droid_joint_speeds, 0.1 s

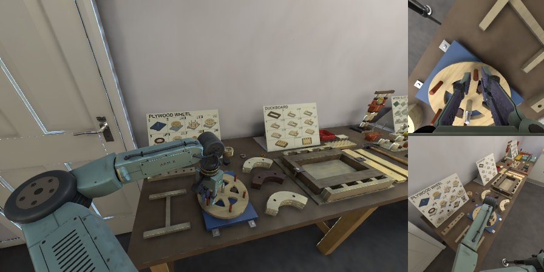R joints -48 103 77 127 -108 -92 -31, 576 -110 61, 0 0 -100, 76 65 0, 22. Torso joints 578. Base. Camera 245 -19 534, 85 -19 -49, -21 -98 0

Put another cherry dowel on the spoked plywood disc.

[0.02, 0.13, -0.29, -0.15, -0.26, -0.20, 0.04, 0.82, 0.001, 0.000, 0.000, 0.00]
